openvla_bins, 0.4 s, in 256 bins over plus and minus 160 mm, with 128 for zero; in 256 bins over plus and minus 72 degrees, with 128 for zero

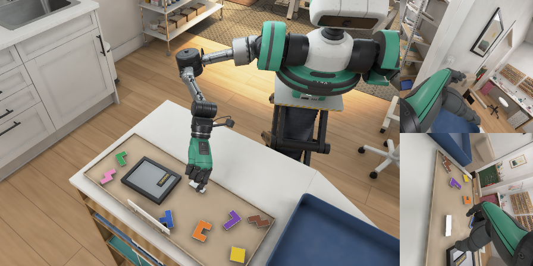R -17 142 930, -38 73 57, 30 68 -67, 47, tips 15 4 125, 15 89 126, 6 44 74, -10 40 66, -22 39 60. L 511 -59 630, -78 59 -20, -55 -49 68, 96, tips 15 12 123, 21 -106 124, 4 -106 125, -13 -107 122, -28 -104 102. Base. Camera 836, 0 -70 -71

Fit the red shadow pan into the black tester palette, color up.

134 133 135 115 85 115 125 128 128 128 128 128 128 128 128 128 128 128 128 128 128 128 128 128 128 128 128 128 255 128 128 128 128 128 128 128 128 128 128 128 128 128 128 128 128 128 128
